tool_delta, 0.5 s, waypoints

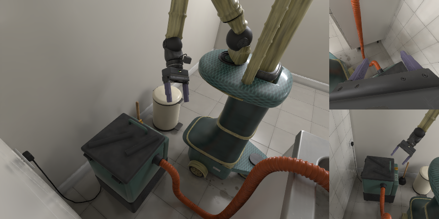R 74 474 535, 13 66 -74, -75 -43 -50, 89. Camera 1335, 3 71 71, 100 -4 0

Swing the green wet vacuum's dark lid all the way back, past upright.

R330452505492465471493
